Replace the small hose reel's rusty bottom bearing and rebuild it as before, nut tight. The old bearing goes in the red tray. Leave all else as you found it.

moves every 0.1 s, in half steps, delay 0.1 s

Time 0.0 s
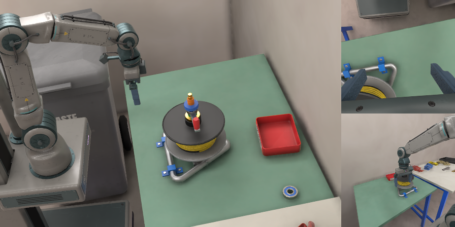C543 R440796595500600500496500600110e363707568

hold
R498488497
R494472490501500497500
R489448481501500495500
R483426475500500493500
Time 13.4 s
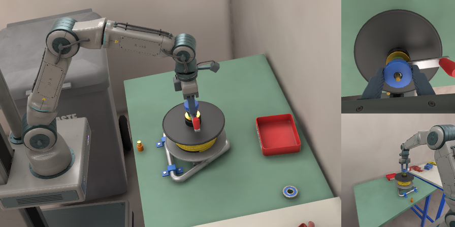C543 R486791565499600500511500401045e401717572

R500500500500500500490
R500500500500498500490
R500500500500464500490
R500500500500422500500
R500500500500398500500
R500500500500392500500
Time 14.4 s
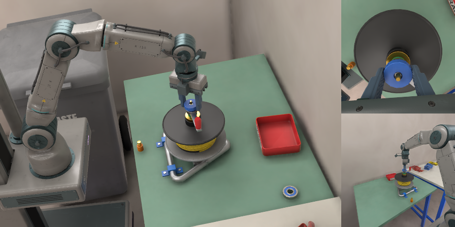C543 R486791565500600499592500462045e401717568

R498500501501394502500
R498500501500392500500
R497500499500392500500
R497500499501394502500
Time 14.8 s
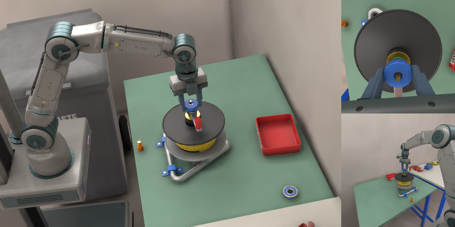C543 R487791565500600499592500539045e401717566

R497500499501394502500
R497500499500392500500
R497500499500392500500
R497498499500394500500
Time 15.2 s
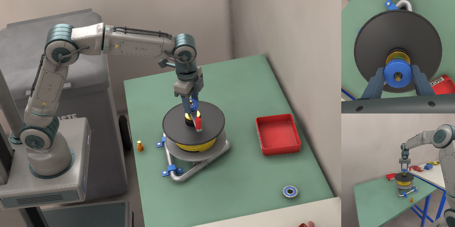C543 R487791565500600500537500593045e401717563

R497498499500394500500
R497498499500392500500e501502478
R497498499500392500500
R497498499500394500500
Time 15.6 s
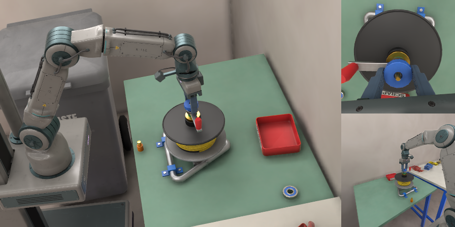C543 R487791565500600500460500592045e401717559

R496498498500394500500
R498498497500392500500
R498498497500394500500
R498498497500394500500
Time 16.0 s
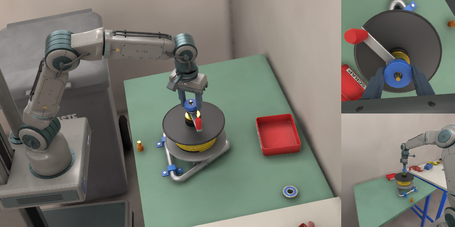C543 R487791565499600500407500536045e401718556

R498498497500394500500
R498498497500392500500
R498498497500392500500
R499498498500394500500
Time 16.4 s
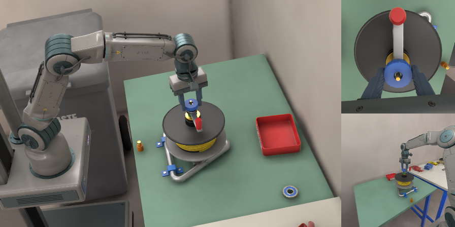C543 R486791565499600499409499459045e402718552

R499498498500394500500
R499498498500392500500
R501498497500392500500
R501498497502396499500e505510469
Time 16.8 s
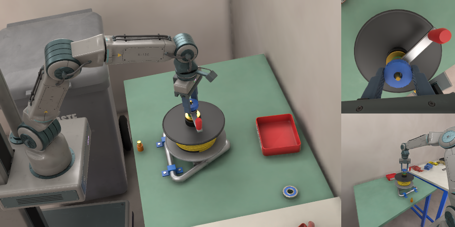C543 R486791565499600499465499406045e402719548

R501498497502430499500
R499498498500472500500
hold
hold
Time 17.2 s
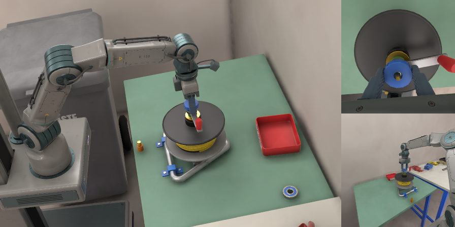C543 R486791565499600499516499401045e403721544

R499498498500500500513
hold
hold
hold
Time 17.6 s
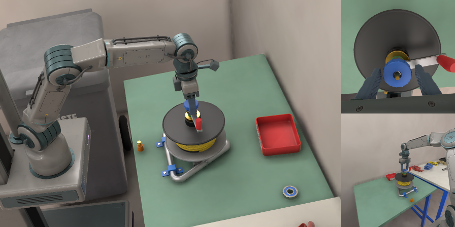C543 R486791565499600499516499401058e403721544

R500500500500516500500
R500500500500558500500
R501500502500592500500
R501500502500606500500
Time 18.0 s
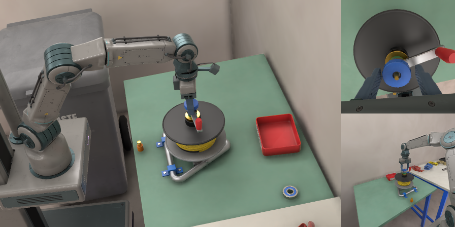C543 R486791565499600499488499401058e403720545

R500500500500608500500
R500500500500608500500
R500500500500606500500
R500498500500606500500
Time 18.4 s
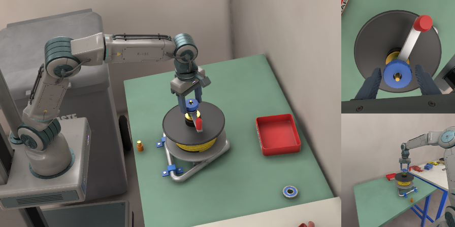C543 R487791565499600499421499439058e402719550

R500500500500608500500
R500500500500608500500
R500500500500608500500
R500498500498608501500
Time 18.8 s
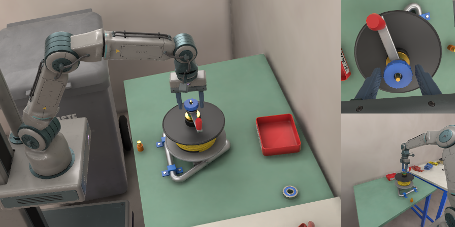C543 R486791565500600500401500514058e401718554

R500500500498608501500
R500500500500606500500
R500500500500606500500
R500500500500608500500
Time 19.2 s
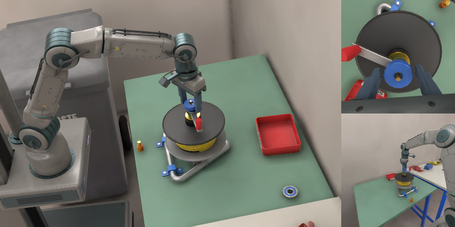C543 R486791565500600499440500580058e401717558

R500500500500608500500
R497500499500608500500e500498507
R500500500500608500500
R500500500500608500500
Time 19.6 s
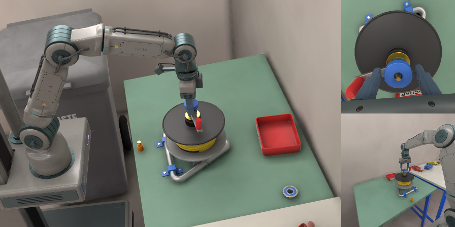C543 R486791565499600499516501599058e401717561

R501500502500608500500
R500500500500608500500
R499500498500606500500
R500500500500606500500
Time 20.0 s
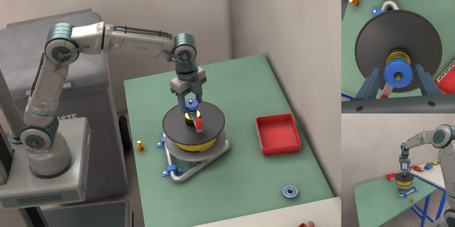C543 R487791565499600500582501557058e401717564

R500500500500608500500
R500500500500608500500
R498500501500608500500
R500500500500608500500
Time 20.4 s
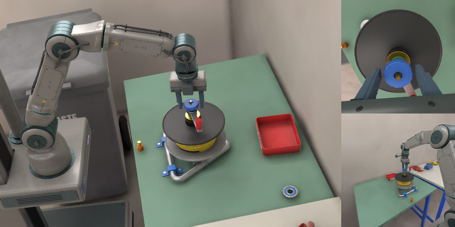C543 R486791565499600500598501481058e401717567

R500500500500608500500
R500500500500608500500
R500500500500608500500
R500500500500606500500
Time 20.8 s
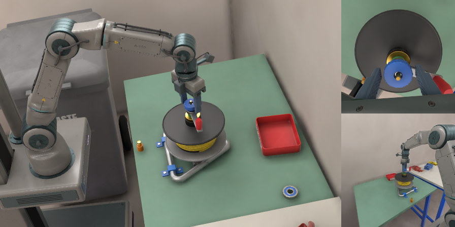C543 R486791565499600500555501416058e401717571

R500498500500590500500
R500498500498550501500
R500500500498516501500
hold
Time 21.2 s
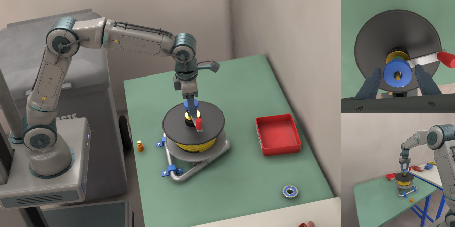C543 R486791565499600500506500400058e401717573

hold
R500500500500500500460
R500500500500500500460
R500500500500500500460
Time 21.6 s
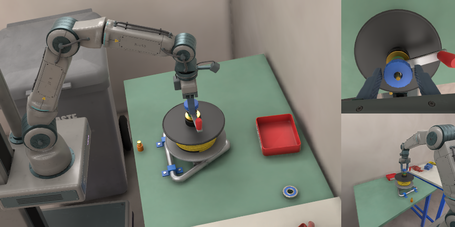C543 R486791565499600500506500400045e401717573

R500500500502500499490
R500500500500496500490
R500500500500464500490
R500500500502422499500
R500500500500398500500e498498478
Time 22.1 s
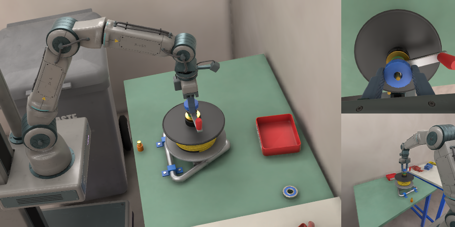C543 R486791565499600500516500401044e401717573

R500500500500392500500
R500500500502392499500
R500500500500392500500
R500500500500392500500
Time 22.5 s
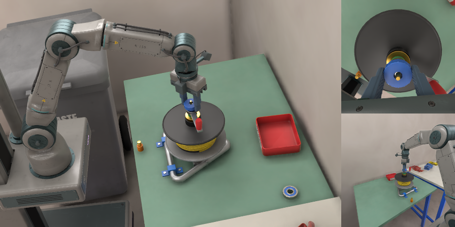C543 R486791565499600500581500441044e401717569

R500500500500394500500
R500500500500394500500
R500500500501392502500
R498500501501392502500
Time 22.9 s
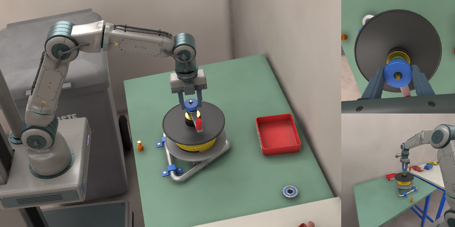C543 R487791565500600499599500516044e401716566

R498500501500392500500
R498500501500392500500
R498500501501392502500
R497500499501392502500
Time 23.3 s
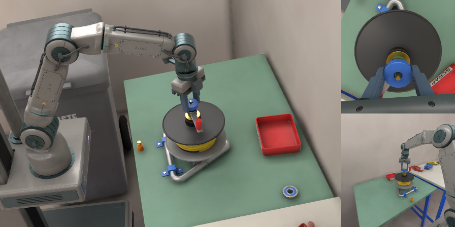C543 R487791565500600499566501576044e401717563

R497500499500392500500
R497500499500392500500
R497500499500392500500
R497500499500392500500
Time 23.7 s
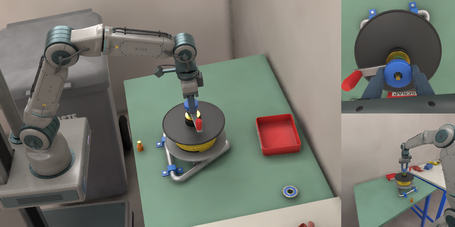C543 R487791565500600500482500598044e401717560

R497500499500392500500
R497500499500394500500
R497500499500394500500
R497500499500392500500
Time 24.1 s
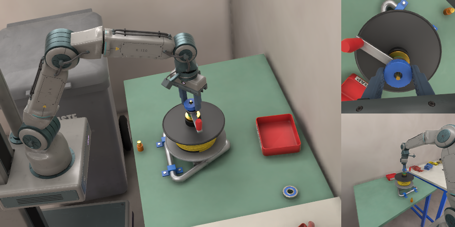C543 R487791565500600500417500556044e401717557

R499500498500392500500e503504477
R499500498500392500500
R499500498500392500500
R499500498500392500500
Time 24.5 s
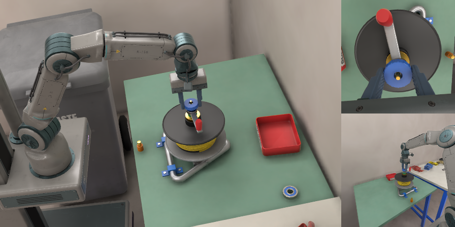C543 R487791565499600500402499479044e402718553

R499500498500392500500
R499500498500392500500
R499500498500392500500
R500500500500394500500
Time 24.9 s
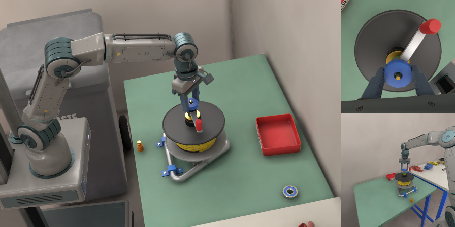C543 R486791565499600499447499415044e402719549

R500500500500396500500
R500500500500428500500
R500500500500470500500
hold
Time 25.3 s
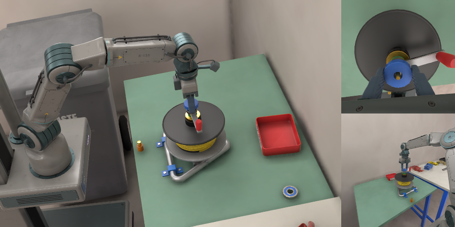C543 R486791565499600499513499401044e403720545

hold
R500500500500500500514
hold
hold
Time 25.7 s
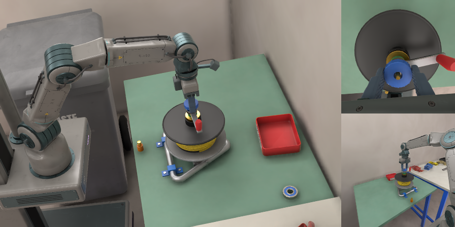C543 R486791565499600499516499401046e403720545

hold
R500500500500516500500
R500500500500558500500
R500498500500592500500
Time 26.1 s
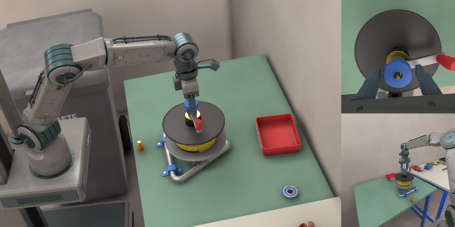C543 R486791565499600499511499401058e403720545

R500498500500606500500
R500500500500608500500
R500500500500608500500
R498500501500608500500
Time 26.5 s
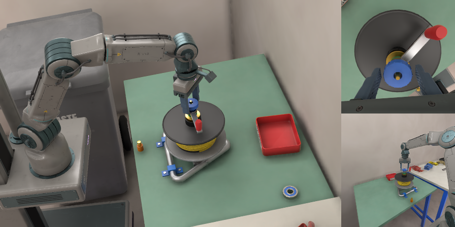C543 R486791565499600499450499413058e402719550

R500500500500608500500e497496514
R500500500498608501500
R500500500498608501500
R500500500500606500500
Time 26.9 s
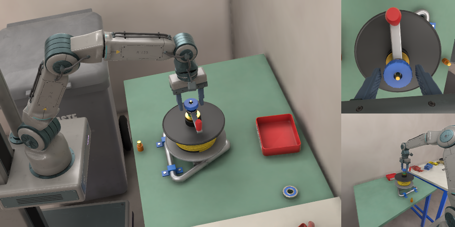C543 R486791565499600499401499485058e401718553

R500500500500606500500
R500500500500608500500
R500500500500608500500
R499500498500608500500
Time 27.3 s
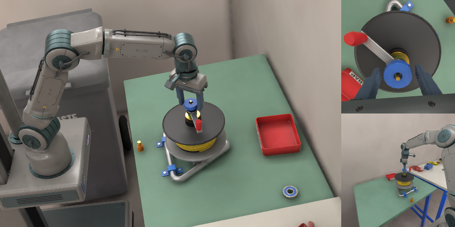C543 R486791565499600500420500560058e401717557

R500498500500608500500
R500498500500608500500
R500500500500608500500
R500500500500608500500
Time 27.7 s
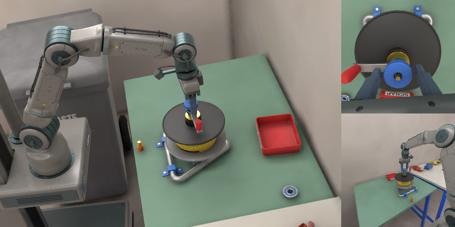C543 R486790565500600500487500599058e401717561

R500500500500608500500
R500500500500608500500
R499500498500606500500
R500500500500606500500
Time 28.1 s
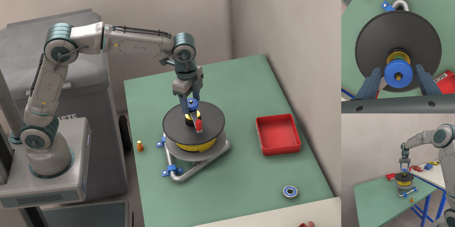C543 R486790565500600500563500578058e400716564

R500500500501608502500e501502506
R500500500501608502500
R502500499500608500500
R500500500499608498500
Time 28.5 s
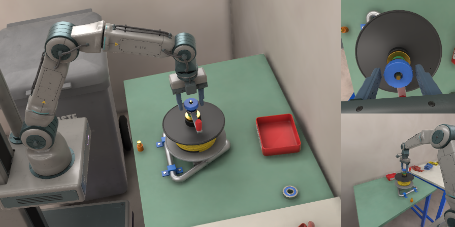C543 R486790565499600500599501510058e401717566

R500500500500608500500
R500500500500608500500
R500500500500608500500
R498500501500608500500
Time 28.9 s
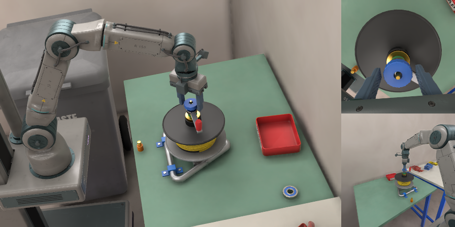C543 R487790565500600500576500436058e401717569

R500500500500608500500
R500500500500590500500
R500500500500550500500
hold
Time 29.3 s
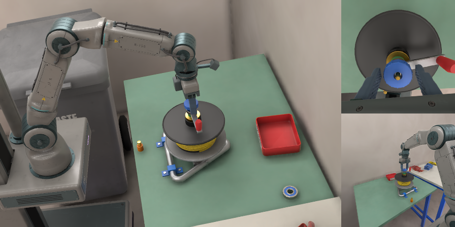C543 R486790565500600500512500401058e401717573

hold
R500500500500500500460
R500500500500500500460
R500500500500500500460
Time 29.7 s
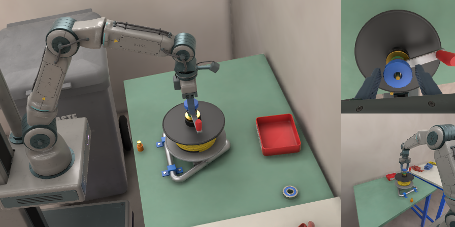C543 R486790565500600500505500400046e401717573

R500500500500498500490
R500500500500496500490
R500500500500464500490
R500500500500422500500
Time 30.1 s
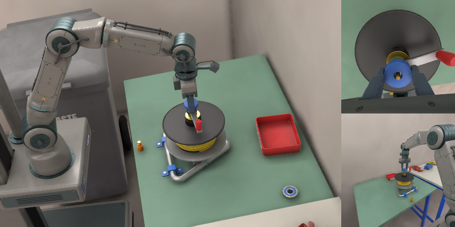C543 R486790565500600500506500400043e401717573

R500500500500398500500
R500500500500394500500
R500500500500392500500
R500500500500392500500
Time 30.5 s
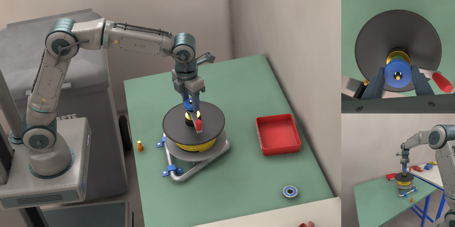C543 R486790565500600500566500425043e401717570

R500500500500392500500
R500498500500392500500
R500498500500392500500
R500498500500392500500
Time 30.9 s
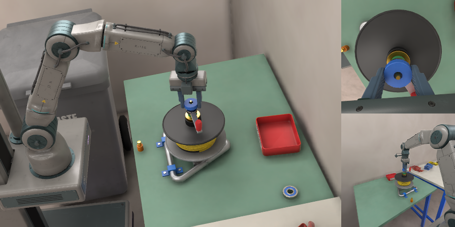C543 R486790565499600500600501495043e401717567

R498498501500392500500
R498498501500392500500
R498498501500392500500e499500479
R498498501500392500500
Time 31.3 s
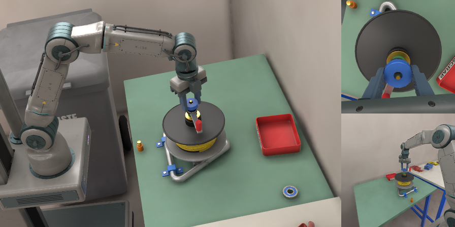C543 R487790565499600499573501568043e401717565

R497498499500392500500
R497498499500392500500
R497498499500392500500
R497498499500392500500
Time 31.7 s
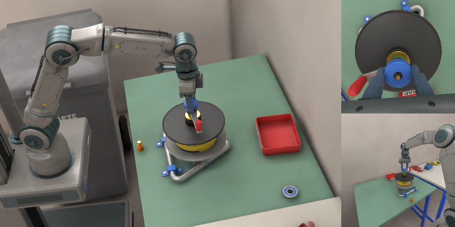C543 R487790565499600499502501600043e401717561

R497498499500392500500
R497498499500392500500
R497498499500392500500
R497498499500392500500
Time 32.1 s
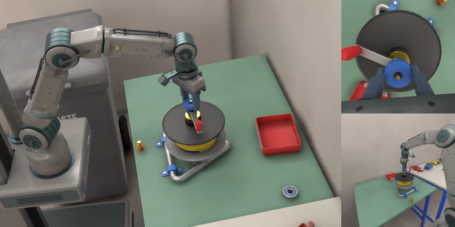C543 R487790565500600499430500571043e401717558

R497498499500392500500
R497498499500392500500
R497498499500392500500
R499498498500392500500
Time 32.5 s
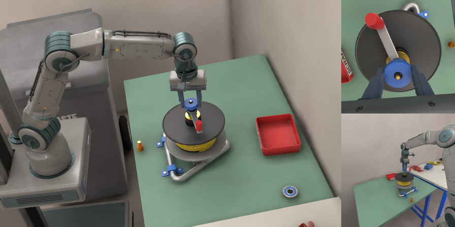C543 R487790565500600499400500499043e401717555

R499498498500392500500
R499498498500394500500
R499498498500392500500e505508474
R500498500500392500500
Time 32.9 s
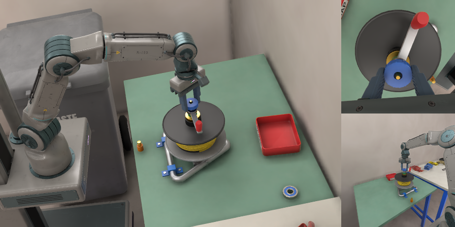C543 R486790565500600499430499428043e401718551

R500498500500392500500
R500498500500396500500
R500496500500428500500
R500494500500470500500
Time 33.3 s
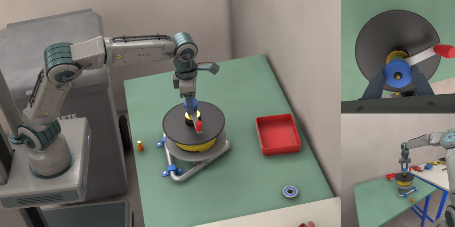C543 R487790565500600499502499400043e402720545

R500494500
hold
hold
R498482501500514500500
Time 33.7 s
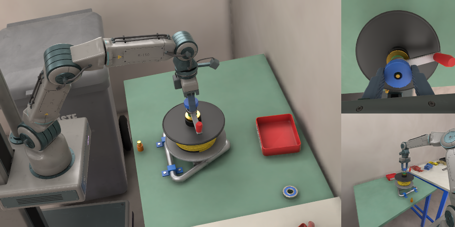C543 R487789565500600499515499401043e402720545

R500460500500528500500
R502440496500534500500
R508436486500532500500
R525452464500528500500
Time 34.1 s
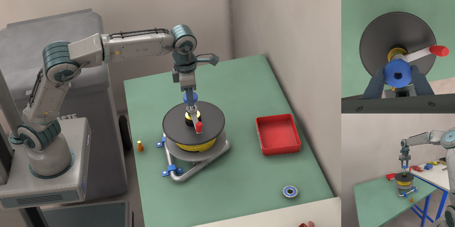C543 R487782565500600499499499400043e402719546

R541476443500526500500
R554508426501532502500
R558532421500538500500
R558550421500542500500
